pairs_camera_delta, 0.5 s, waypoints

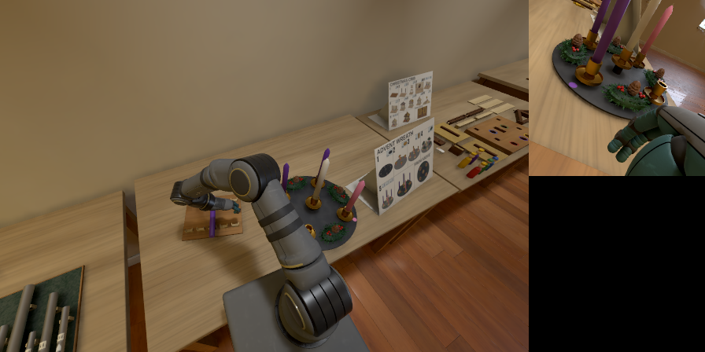R -138 130 792, 4 43 90, 100 7 -7, 36, tips 13 15 104, 18 63 105, 4 63 105. Base. Head -22 48. Camera 765, 0 -67 -74

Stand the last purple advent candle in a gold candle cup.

position x=-74 y=+24 z=-2 rotation rx=-16.4 ry=-9.1 rz=-9.8 thumb thumb_x=+0 thumb_y=+0 thumb_z=+0 index index_x=+0 index_y=+0 index_z=+0 middle middle_x=+0 middle_y=+0 middle_z=+0 | base forward=+0 left=+0 turn_left=+0.0
